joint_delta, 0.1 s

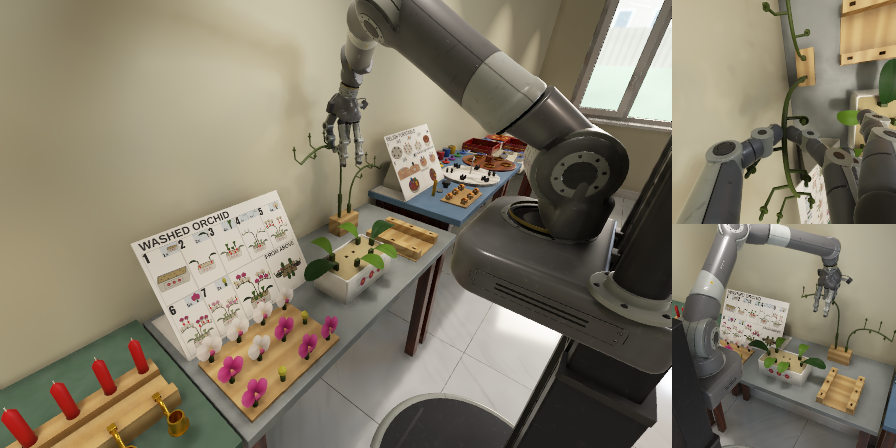R joints -19 53 -63 83 42 73 116, 731 -203 354, 29 -1 -96, -94 17 -29, 1, tips 0 -13 175, 30 102 173, 0 11 177, -30 94 177. Torso joints 839. Base. Camera 24 621 642, 56 -67 -48, -76 -65 3

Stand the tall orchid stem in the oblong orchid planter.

R499496498499495504501499t500522489i500495502m500466480r500500500 B500500500
